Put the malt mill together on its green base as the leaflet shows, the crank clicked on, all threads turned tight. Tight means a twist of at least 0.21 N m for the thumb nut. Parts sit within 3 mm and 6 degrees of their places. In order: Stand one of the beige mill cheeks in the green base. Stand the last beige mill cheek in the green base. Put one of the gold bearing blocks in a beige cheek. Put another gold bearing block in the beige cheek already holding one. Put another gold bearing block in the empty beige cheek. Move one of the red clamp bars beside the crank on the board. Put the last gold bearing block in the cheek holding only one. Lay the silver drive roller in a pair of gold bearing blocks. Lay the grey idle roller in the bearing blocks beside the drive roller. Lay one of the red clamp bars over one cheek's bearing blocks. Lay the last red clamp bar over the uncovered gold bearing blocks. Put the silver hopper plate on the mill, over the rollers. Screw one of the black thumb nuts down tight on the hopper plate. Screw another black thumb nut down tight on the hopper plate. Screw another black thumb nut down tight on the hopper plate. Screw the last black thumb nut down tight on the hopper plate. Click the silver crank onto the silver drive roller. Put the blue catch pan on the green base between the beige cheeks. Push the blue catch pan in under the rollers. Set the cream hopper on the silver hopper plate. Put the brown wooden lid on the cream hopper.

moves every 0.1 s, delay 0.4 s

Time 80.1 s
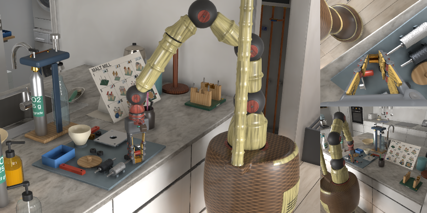C521 R480733718499600500409500458030e546583719

R502497501
R502492501
R501485500
R501481500
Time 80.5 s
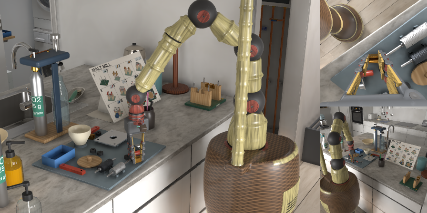C521 R480733718500600500409500458029e546583719

R501481500
R502485500
R501489500
hold
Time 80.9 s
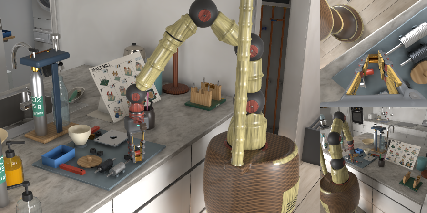C521 R480731718500600500409500458028e548581719

hold
hold
R505493509
R510488519500499500500
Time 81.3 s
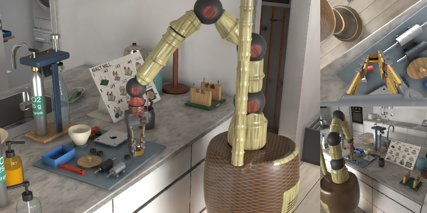C521 R480725718500600500409500458028e552579719

R517486533499498500500
R522487544500497500500
R526488552501497500500
R527488556501496500500
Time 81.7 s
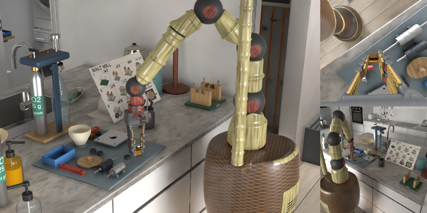C521 R481724719500600501409500458028e553578720

R528488558501495499500
R528488559501495499500
R527488559501495499500
R528488559502494499500
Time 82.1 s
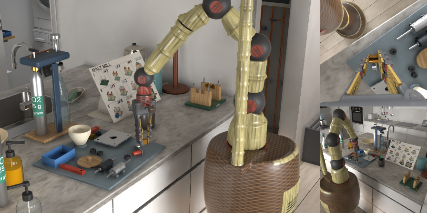C521 R489719736499600499411499454028e561575726

R528487559502494500500
R528487559502494500500
R528487559501494499500
R528488559501493499500
